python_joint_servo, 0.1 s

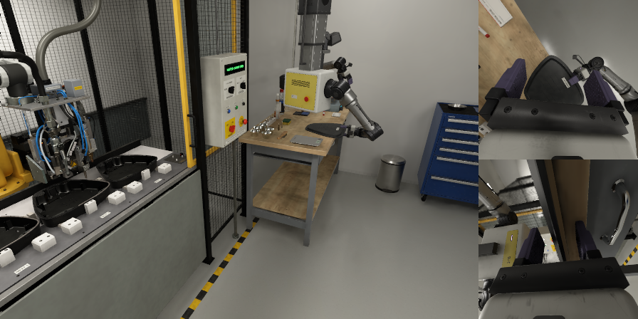R joints 25 37 -56 85 -43 75 -16, 371 -105 62, -39 92 -1, 0 -1 -100, 52. L joints 94 19 -73 110 -109 95 69, 498 -17 430, 47 -17 -87, -33 -94 0, 94. Torso joints 441. Base. Camera -1774 -1258 837, 60 68 -41, 75 -66 -1
right.servo_j([0.432, 0.650, -0.971, 1.489, -0.747, 1.300, -0.286])
right.gripper.move(0.052)
left.servo_j([1.643, 0.325, -1.280, 1.918, -1.897, 1.667, 1.200])
left.gripper.move(0.094)
torso.move(0.441)
base.move(0.000, 0.000, 0.000)

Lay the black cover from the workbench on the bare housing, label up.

right.servo_j([0.430, 0.647, -0.969, 1.485, -0.743, 1.305, -0.295])
right.gripper.move(0.012)
